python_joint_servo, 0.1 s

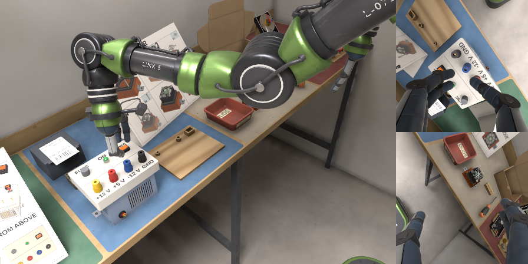R joints -14 -3 117 20 -113 31, 491 -79 217, 57 14 -81, 80 -30 51, 126, tips 0 -75 146, 12 74 147, -12 74 147. L joints 34 40 56 -26 -106 -72, 574 577 207, 18 -13 -97, -82 53 -22, 26, tips 0 22 145, 12 -21 147, -12 -22 147. Torso joints 826. Base. Camera -30 727 703, 66 -41 -63, -57 -82 -7
right.servo_j([-0.252, -0.047, 2.034, 0.348, -1.964, 0.547])
right.gripper.move(0.126)
right.move_thumb(0.000, -0.075, 0.146)
right.move_index(0.012, 0.074, 0.147)
right.move_middle(-0.012, 0.074, 0.147)
left.servo_j([0.598, 0.695, 0.982, -0.449, -1.845, -1.264])
left.gripper.move(0.026)
left.move_thumb(0.000, 0.022, 0.145)
left.move_index(0.012, -0.021, 0.147)
left.move_middle(-0.012, -0.022, 0.147)
torso.move(0.826)
base.move(0.000, 0.000, 0.000)

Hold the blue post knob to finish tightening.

finish()
